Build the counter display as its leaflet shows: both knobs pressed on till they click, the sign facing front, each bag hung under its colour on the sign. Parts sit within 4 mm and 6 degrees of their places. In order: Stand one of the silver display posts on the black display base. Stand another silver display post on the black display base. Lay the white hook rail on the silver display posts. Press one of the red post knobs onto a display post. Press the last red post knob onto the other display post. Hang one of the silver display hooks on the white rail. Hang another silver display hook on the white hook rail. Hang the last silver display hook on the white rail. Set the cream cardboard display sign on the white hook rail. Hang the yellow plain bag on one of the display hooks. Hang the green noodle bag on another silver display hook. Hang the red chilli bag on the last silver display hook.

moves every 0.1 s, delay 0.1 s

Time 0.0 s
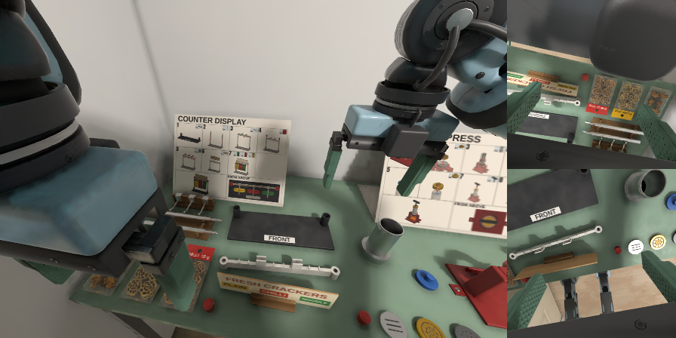C536 R549554306500600500599500483110e610530269 L475547265500600499401500516110e416529301

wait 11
B500499500
B500495500
B500490500
B500485500
B499481500
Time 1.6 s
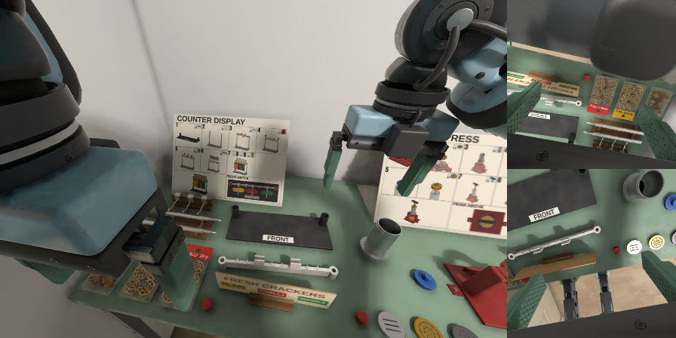C536 R549554306500600500599500483110e611530269 L475547265500600499401500516110e417529301

B499477500
B499474500
B500470500
B500468499
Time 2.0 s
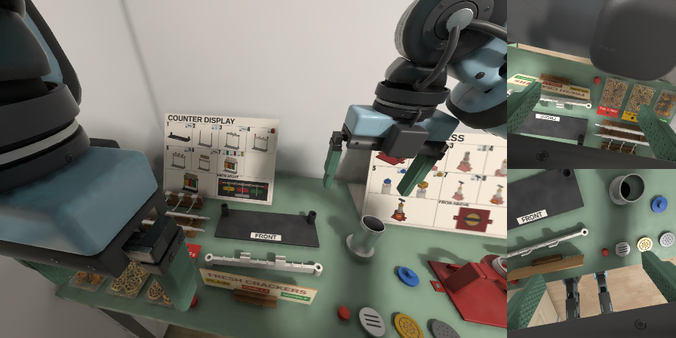C536 R549554306500600500599500483110e610530269 L475547265500600499401500516110e417529301

B499466499
B499464500
B499464500
B499464500
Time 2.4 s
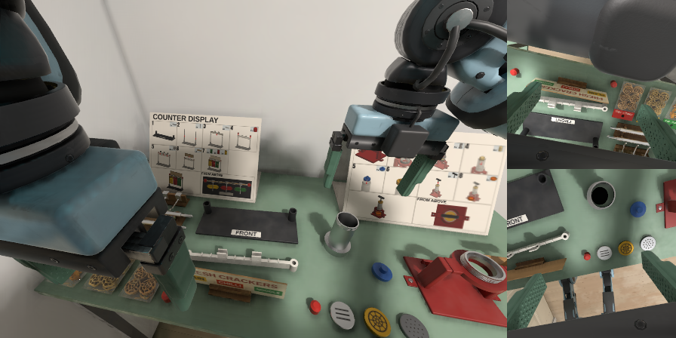C536 R549554306500600500599500483110e612530269 L475547265500600499401500516110e418529300

B499464500
B499466500
B499468500
B500470500
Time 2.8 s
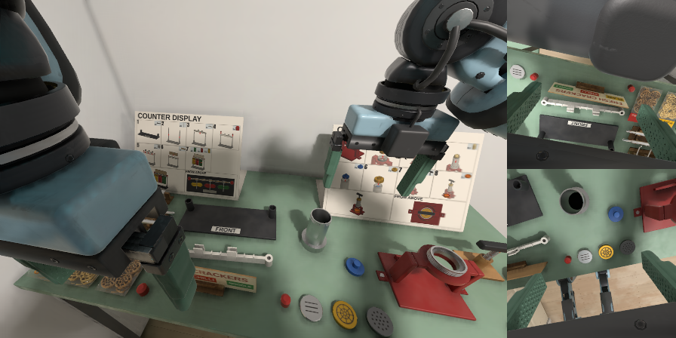C536 R549554306500600500599500483110e610530269 L475547265500600499401500516110e416529301

B500473500
B499477499
B499481499
B500485500
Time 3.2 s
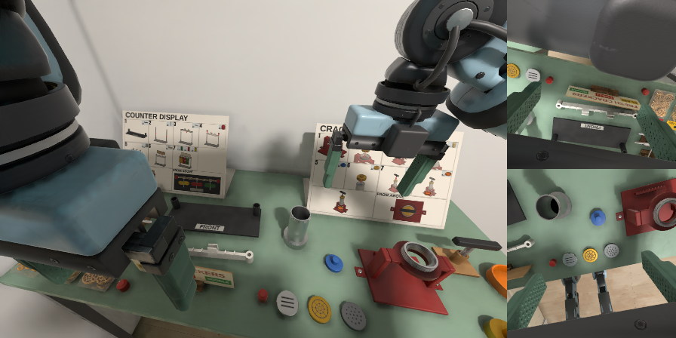C536 R549554306500600500599500483110e610530269 L475547265499600499401500516110e416529300

B500489500
B500494500
hold
hold
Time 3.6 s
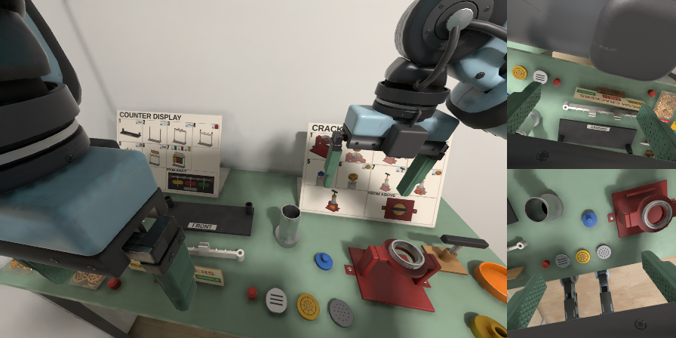C536 R549554306500600500599500483110e610530269 L475547265499600499401500516110e416529301

hold
hold
hold
L494504506500496501460e487498495
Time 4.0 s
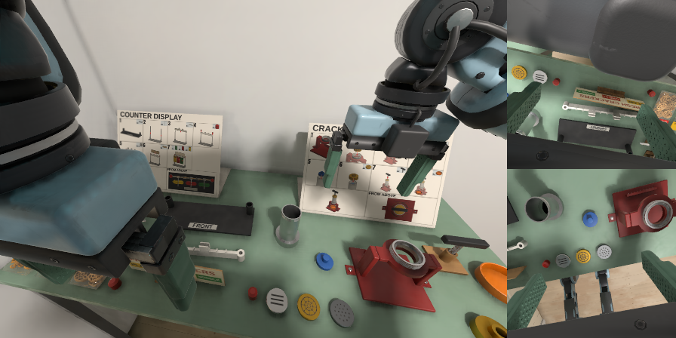C536 R549554306500600500599500483110e610530269 L475547265500600499401500516110e416529301

L487510513501491503460e473496490
L477517522502485505460e460494482
L470522530503481506460e452494475
L465525536503478507460e452495471
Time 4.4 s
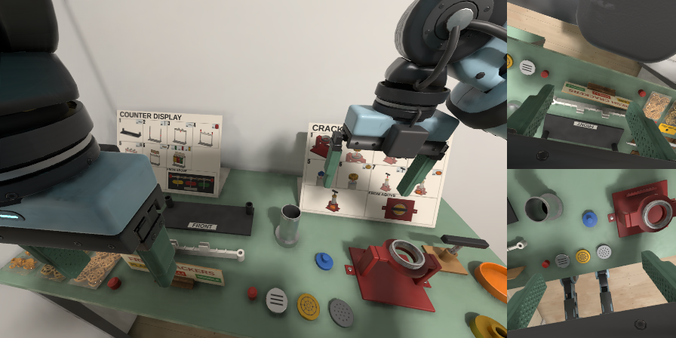C536 R549554306500600500599500483110e610530269 L469552271495600500400495503076e405527296

L464527538504478507473e457493469
L463527538505479507500e464493470
L463527538505479506500e472501476
L463527539506480506500e478506481
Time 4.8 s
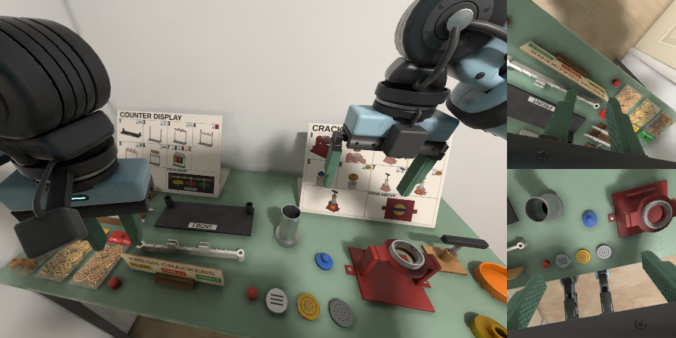C536 R549554306500600500599500483110e610530269 L453564287484599502406485470034e386525283

L463528539506481506500e483510486
L463527539507481506500
L463528539507481506500
L463528539508481506500
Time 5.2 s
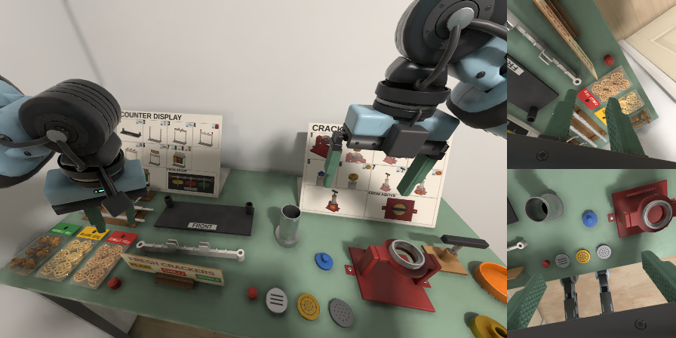C536 R549554306500600500599500483110e610530269 L437576304475597504421481442034e378530277

L464528538508481506500
L464528537509481506500
L464529538509482506500e497509499
L463530537510482506500e501509503
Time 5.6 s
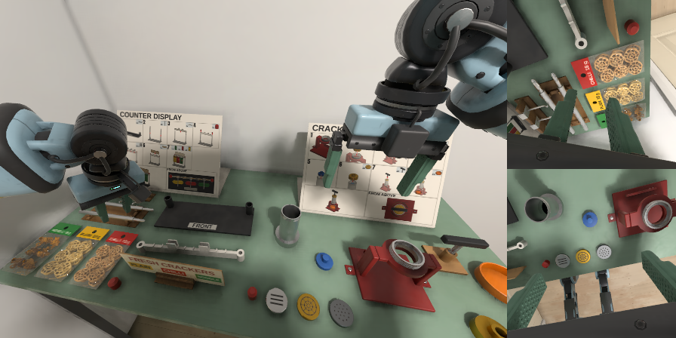C536 R549554306500600500599500483110e610530269 L419590322464593505446484418034e375538275

L464530537511481506500e501510505
L466530535511482505500e504509506
L469528531511484505500e506509508
L477521523509487504500e505508506
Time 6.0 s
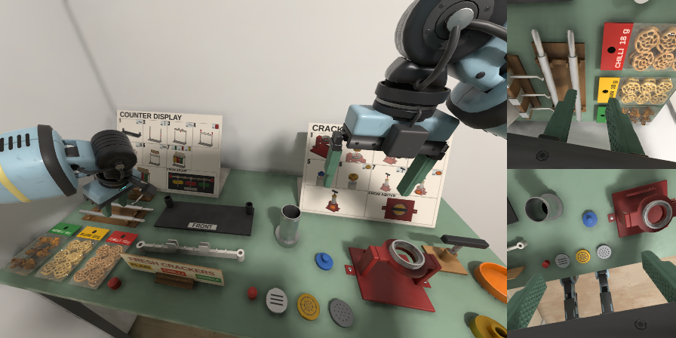C536 R549554306500600500599500483110e610530269 L404602336456589507469492405034e376541277

L485513515506492502500e504507505
L494506509504496501500
hold
L501499501
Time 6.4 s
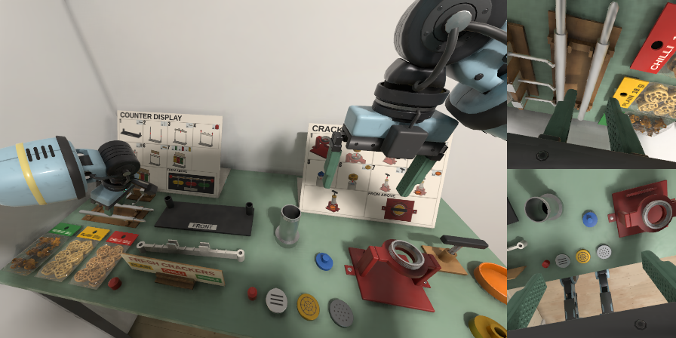C536 R549554306500600500599500483110e610531269 L397609343451587508483500401034e378544279

hold
L500500500
L498505501
L495511501
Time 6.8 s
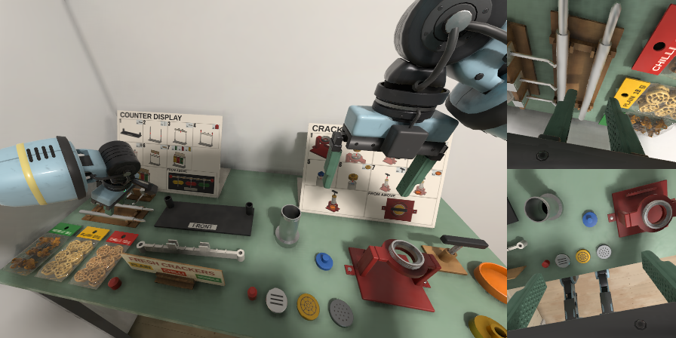C536 R549554306500600500599500483110e610530269 L397609344451587509483501402034e378544279

L492517501499500500500
L489522501
L490521502
L491518501
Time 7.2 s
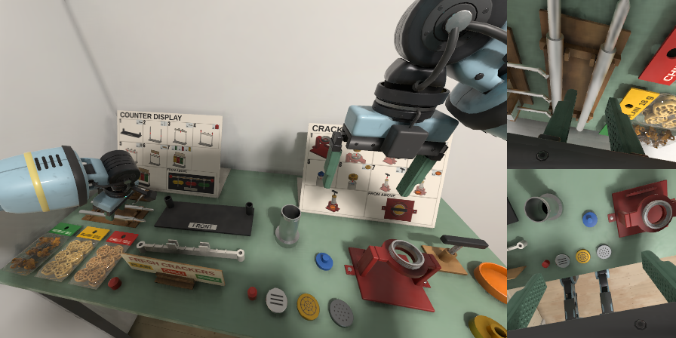C536 R549554306500600500599500483110e610530269 L393617344451587508483499402034e377547279

L494512501
L496507500500499500466
hold
hold
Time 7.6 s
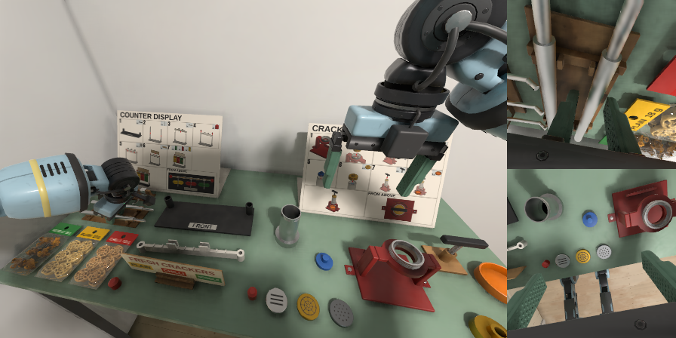C536 R549554306500600500599500483110e610530269 L391622344451587508484500401016e377549279

hold
L500500501
hold
L500500500
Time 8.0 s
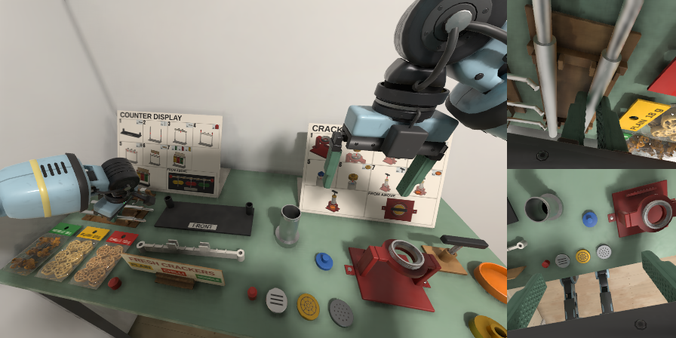C536 R549554306500600500599500483110e610530269 L391622345451587508484500401013e377549279

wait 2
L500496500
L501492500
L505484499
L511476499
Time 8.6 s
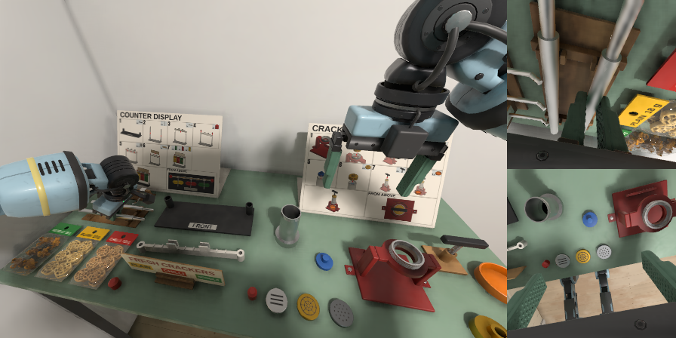C536 R549554306500600500599500483110e610530269 L391619344451587508484500401013e377548279

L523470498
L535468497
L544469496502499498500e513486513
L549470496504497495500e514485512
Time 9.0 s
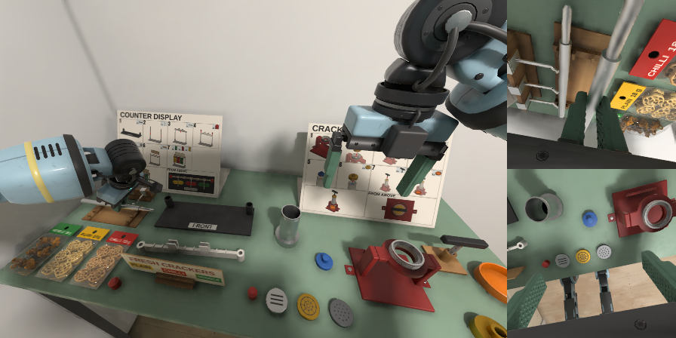C536 R549554306500600500599500483110e610530269 L403606343451587509484500401013e379544281

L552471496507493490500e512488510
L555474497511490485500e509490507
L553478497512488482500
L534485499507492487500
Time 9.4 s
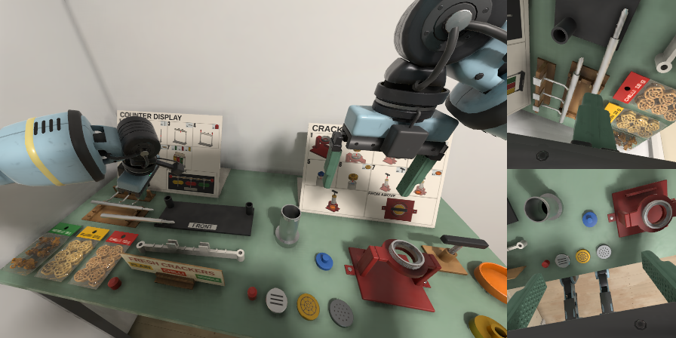C536 R549554306500600500599500483110e610530269 L426594342465593515497515401000e384539285

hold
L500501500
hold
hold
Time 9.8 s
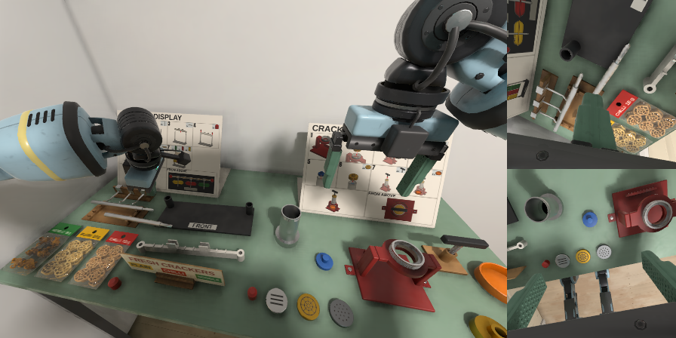C536 R549554306500600500599500483110e610530269 L432592341472594517503519402000e385538285

L496507498498503504534
L490517497495506509500
L483529496492509514500
L478537495490511517500
